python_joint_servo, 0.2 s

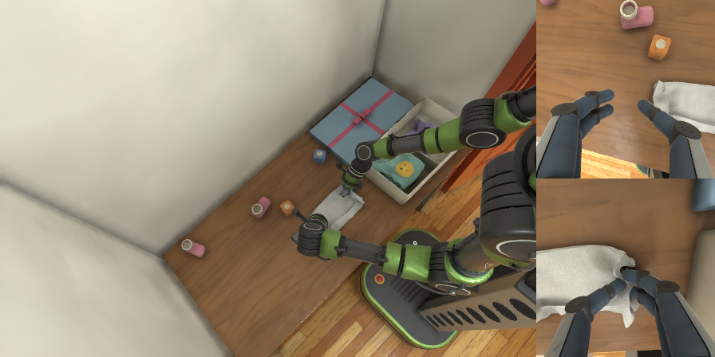R joints -32 23 31 53 -44 85, 451 82 34, 0 0 -100, 1 -100 0, 0, tips 0 -8 144, 12 4 146, -12 4 146. L joints 32 -10 94 37 -84 52, 428 352 153, 34 17 -93, 11 -98 -14, 32, tips 0 25 146, 12 -24 147, -12 -24 146. Torso joints 837. Base. Camera 155 529 1257, 42 -18 -89, -65 -75 -15
right.servo_j([-0.557, 0.398, 0.548, 0.918, -0.768, 1.485])
right.gripper.move(0.000)
right.move_thumb(0.000, -0.008, 0.144)
right.move_index(0.012, 0.004, 0.146)
right.move_middle(-0.012, 0.004, 0.146)
left.servo_j([0.551, -0.175, 1.642, 0.647, -1.468, 0.907])
left.gripper.move(0.032)
left.move_thumb(0.000, 0.025, 0.146)
left.move_index(0.012, -0.024, 0.147)
left.move_middle(-0.012, -0.024, 0.146)
torso.move(0.837)
base.move(0.000, 0.000, 0.000)

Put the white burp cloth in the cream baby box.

right.servo_j([-0.563, 0.380, 0.596, 0.880, -0.782, 1.533])
right.move_thumb(0.000, 0.014, 0.133)
right.move_index(0.012, -0.013, 0.137)
right.move_middle(-0.012, -0.013, 0.137)
left.servo_j([0.551, -0.175, 1.643, 0.648, -1.468, 0.906])
left.gripper.move(0.033)
left.move_thumb(0.000, 0.026, 0.145)
